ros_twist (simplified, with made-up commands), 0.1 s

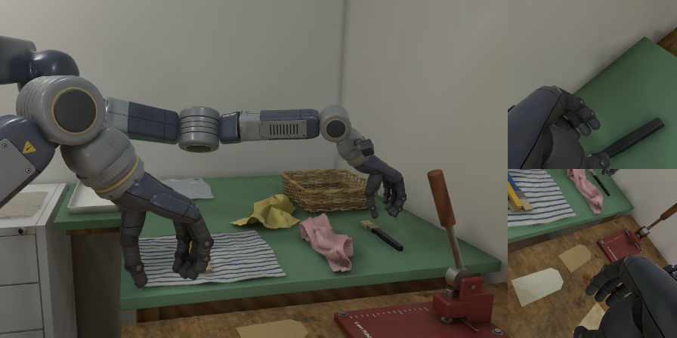R 400 -174 132, 0 0 -100, 71 70 0, 40, tips 15 20 124, 21 75 126, 4 74 125, -13 75 122, -27 77 109. L 772 336 64, 5 2 -100, -95 -29 -5, 30, tips 15 -25 125, 21 -69 125, 4 -69 126, -12 -70 122, -28 -72 109. Base. Camera 555 -720 385, -7 97 -21, 100 8 2

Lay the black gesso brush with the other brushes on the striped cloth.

right_twist: {linear: {x: 0.000, y: 0.000, z: 0.000}, angular: {x: 0.00, y: 0.00, z: 0.00}}
right_gripper: {position: 0.040}
right_thumb: {thumb_x: 0.000, thumb_y: 0.000, thumb_z: 0.000}
right_index: {index_x: 0.000, index_y: 0.000, index_z: 0.000}
right_middle: {middle_x: 0.000, middle_y: 0.000, middle_z: 0.000}
right_ring: {ring_x: 0.000, ring_y: 0.000, ring_z: 0.000}
right_little: {little_x: 0.000, little_y: 0.000, little_z: 0.000}
left_twist: {linear: {x: 0.009, y: -0.008, z: -0.111}, angular: {x: 0.00, y: 0.00, z: 0.00}}
left_gripper: {position: 0.029}
left_thumb: {thumb_x: 0.000, thumb_y: 0.000, thumb_z: 0.000}
left_index: {index_x: 0.000, index_y: 0.000, index_z: 0.000}
left_middle: {middle_x: 0.000, middle_y: 0.000, middle_z: 0.000}
left_ring: {ring_x: 0.000, ring_y: 0.000, ring_z: 0.000}
left_little: {little_x: 0.000, little_y: 0.000, little_z: 0.000}
cmd_vel: {linear: {x: 0.000, y: 0.000}, angular: {z: 0.00}}
